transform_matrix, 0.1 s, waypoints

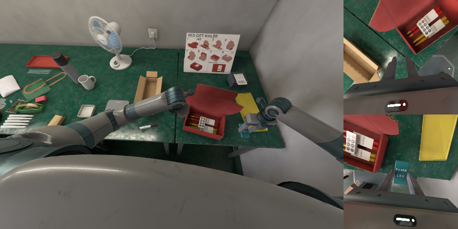R 451 -379 132, 0 0 -100, 8 -100 0, 45. L 479 32 173, 26 -3 -97, -60 -79 -13, 30. Base. Camera 118 8 831, 46 8 -88, 16 -99 0
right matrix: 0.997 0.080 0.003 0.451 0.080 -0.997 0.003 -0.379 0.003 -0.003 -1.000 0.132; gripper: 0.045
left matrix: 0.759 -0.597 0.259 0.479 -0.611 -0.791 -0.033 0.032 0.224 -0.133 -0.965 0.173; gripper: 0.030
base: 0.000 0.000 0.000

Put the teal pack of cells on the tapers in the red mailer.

right matrix: 1.000 0.027 0.001 0.466 0.027 -1.000 0.000 -0.286 0.002 0.000 -1.000 0.132; gripper: 0.035
left matrix: 0.763 -0.591 0.262 0.479 -0.603 -0.797 -0.039 0.032 0.232 -0.128 -0.964 0.173
base: 0.000 0.001 0.000
